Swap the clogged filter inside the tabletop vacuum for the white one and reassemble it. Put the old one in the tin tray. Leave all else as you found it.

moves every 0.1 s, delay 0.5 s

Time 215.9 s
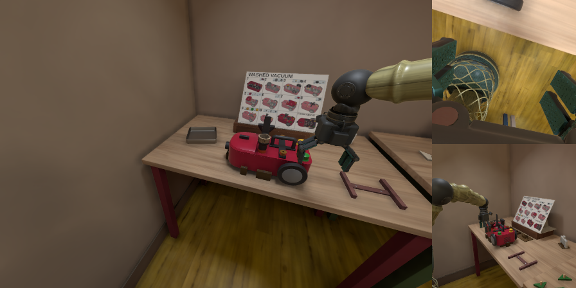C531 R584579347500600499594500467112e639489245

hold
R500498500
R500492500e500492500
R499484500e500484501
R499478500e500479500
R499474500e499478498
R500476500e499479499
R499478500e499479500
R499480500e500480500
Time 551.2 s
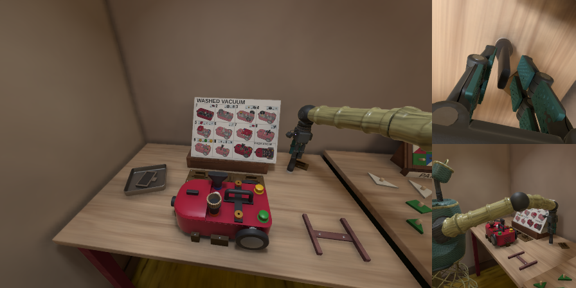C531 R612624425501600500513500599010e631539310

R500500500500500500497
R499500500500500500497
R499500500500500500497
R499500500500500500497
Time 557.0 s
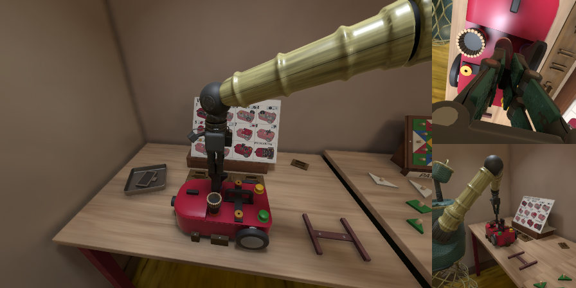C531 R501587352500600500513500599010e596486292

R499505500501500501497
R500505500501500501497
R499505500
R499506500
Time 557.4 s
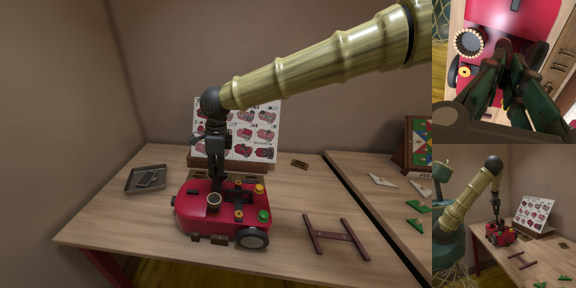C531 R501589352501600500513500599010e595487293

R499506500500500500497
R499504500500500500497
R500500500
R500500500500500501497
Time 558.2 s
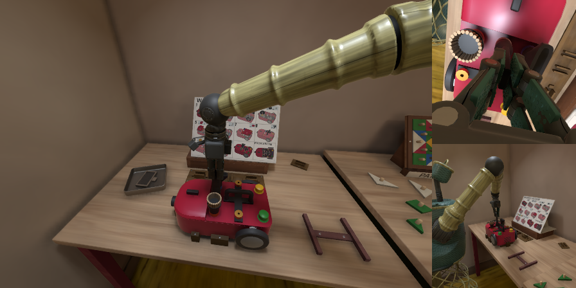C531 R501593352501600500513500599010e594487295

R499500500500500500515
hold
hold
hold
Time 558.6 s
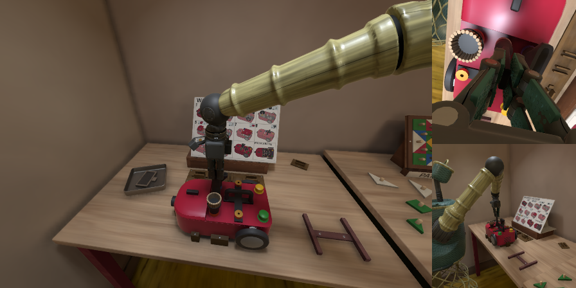C531 R501593352501600500513500599010e594487294

hold
hold
hold
R500489500
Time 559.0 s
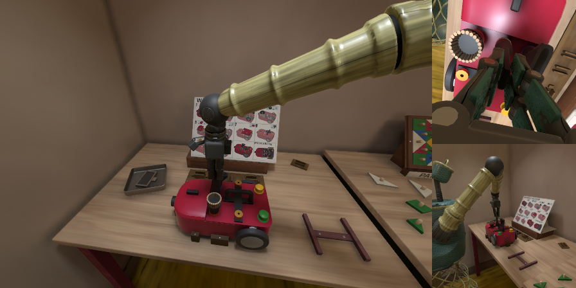C531 R500593352501600500513500599022e594487294

R502478499500500500540
R510472492500500500540
R520473485500500500540e524493477
R531478478500500500540e534495472
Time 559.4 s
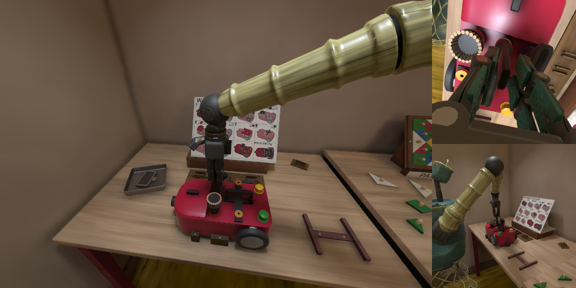C531 R500593352501600500513500599025e594487294

R539484474500500500540
R541487471499500500533
R538488472
R531491478e531503471
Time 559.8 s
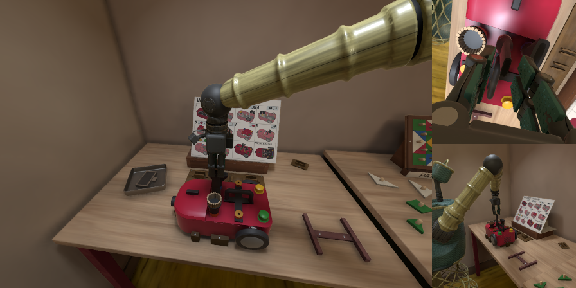C531 R502585351501600500513500599044e597485290

R522494484e523505480
R511497492e511502490
hold
hold
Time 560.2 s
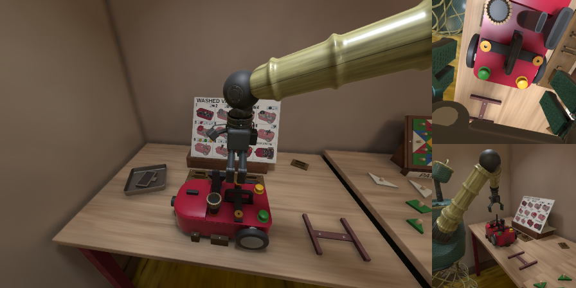C531 R518578340500600501513499599112e612483275

R499500501500500500500
hold
hold
hold
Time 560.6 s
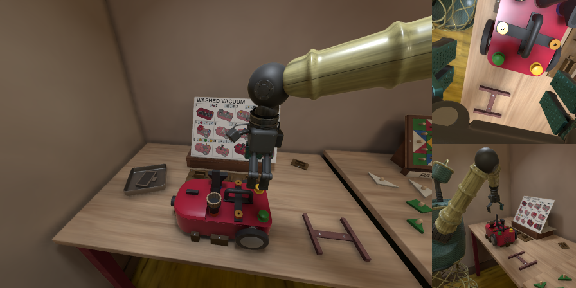C531 R528574332500600500513500599112e622484266

hold
R500500500
hold
hold
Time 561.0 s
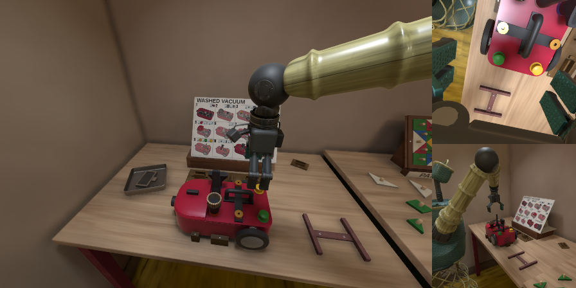C531 R528574332500600500513500599112e622484266

hold
hold
hold
hold
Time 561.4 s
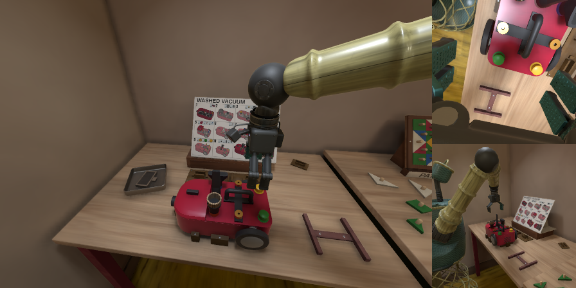C531 R528574332500600500513500599112e622484266

hold
hold
hold
hold
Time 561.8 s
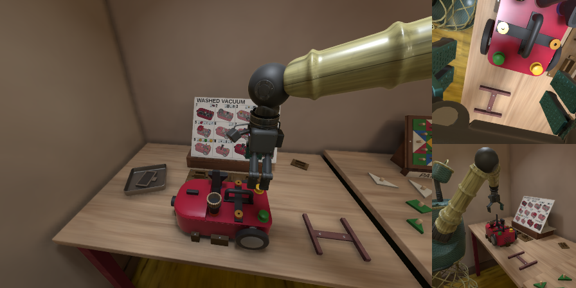C531 R528574332500600500513500599112e622484266

hold
hold
hold
hold
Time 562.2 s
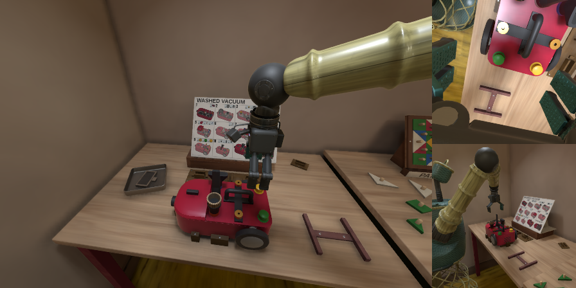C531 R528574332500600500513500599112e622484266

done
